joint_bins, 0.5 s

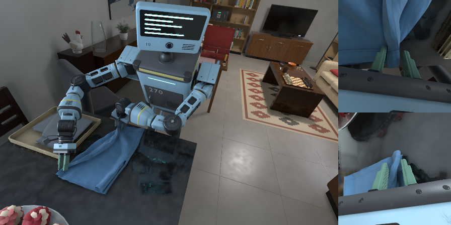R joints 88 50 -80 79 -112 29 43, 683 -305 814, 67 31 -68, 1 -91 -41, 28. L joints 87 -14 -88 87 -115 80 99, 299 -222 815, -10 -28 -96, 2 -96 28, 34. Torso joints 411. Base. Camera 1035 297 1610, -77 -20 -60, -32 94 10

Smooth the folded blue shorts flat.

151 139 130 145 151 174 114 72 145 132 147 153 144 153 143 117 128 128 128 128
